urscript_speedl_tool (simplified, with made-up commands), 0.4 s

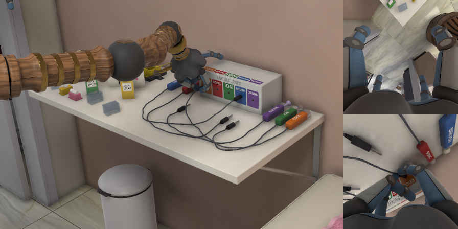R 43 848 1890, 34 87 36, 60 -49 63, 84, tips 0 35 122, 10 -9 172, 0 139 161, -11 -10 172. L -708 539 2120, 0 100 0, 72 0 -69, 195, tips 0 110 179, 110 0 179, 0 -110 179, -110 0 179. Base. Camera 1783, -3 45 89, 100 7 0

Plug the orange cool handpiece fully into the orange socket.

right: speedl(in_tool([-0.002, -0.044, -0.017, 0.00, 0.00, 0.00]), a=5)
right: rq_move(145)
right: set_thumb([0.000, 0.000, 0.000])
right: set_index([0.000, 0.000, 0.000])
right: set_middle([0.000, 0.000, 0.000])
right: set_ring([0.000, 0.000, 0.000])
left: speedl(in_tool([0.003, 0.000, 0.002, 0.00, 0.00, 0.00]), a=5)
left: rq_move(0)
left: set_thumb([0.000, 0.000, 0.000])
left: set_index([0.000, 0.000, 0.000])
left: set_middle([0.000, 0.000, 0.000])
left: set_ring([0.000, 0.000, 0.000])
set_base([0.003, 0.000, 0.003])
